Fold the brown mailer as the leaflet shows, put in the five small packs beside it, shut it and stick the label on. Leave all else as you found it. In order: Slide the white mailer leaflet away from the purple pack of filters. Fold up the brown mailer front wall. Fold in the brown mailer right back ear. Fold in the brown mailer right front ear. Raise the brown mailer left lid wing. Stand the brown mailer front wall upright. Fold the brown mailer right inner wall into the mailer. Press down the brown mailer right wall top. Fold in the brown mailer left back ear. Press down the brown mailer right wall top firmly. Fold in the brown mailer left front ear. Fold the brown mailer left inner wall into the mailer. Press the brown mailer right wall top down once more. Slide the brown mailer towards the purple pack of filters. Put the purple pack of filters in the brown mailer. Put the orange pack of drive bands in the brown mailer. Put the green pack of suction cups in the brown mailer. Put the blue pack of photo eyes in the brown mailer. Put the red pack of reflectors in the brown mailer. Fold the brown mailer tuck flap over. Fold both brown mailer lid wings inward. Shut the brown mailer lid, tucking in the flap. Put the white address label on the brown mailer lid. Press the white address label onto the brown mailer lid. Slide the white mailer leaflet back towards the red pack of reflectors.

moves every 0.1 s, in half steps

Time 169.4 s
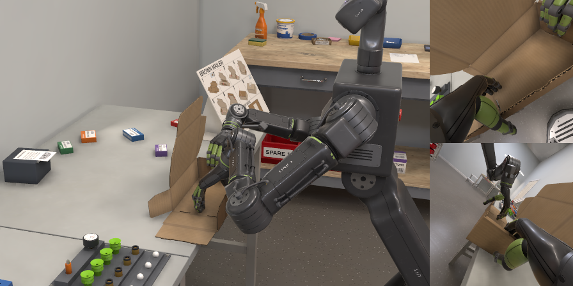C522 R509707709485590459475457414034t515525624i521576625m505572624r488571621l472584609e591689751 L505711654518598492593480470089t515507624i520403625m504403625r488406622l473405607e521673574

R494478495520500496500t500495501i500497500l500495500
R494472495521500494500i500496500l500492500
R494468495522500491500t500498500l500493500
R495468497521500492500
R496468499519500494500
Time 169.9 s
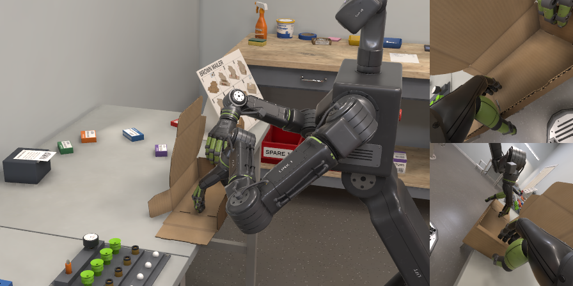C522 R508700709490597478473476407036t515521624i521572625m505572625r488573621l472575609e586684755 L505711654518598492593480470089t515507624i520403625m504403625r488406622l473405607e521673574

R498470501515500495500
R498470501513500496500
R499474502512500497500
R502484514508500498500
R504494526
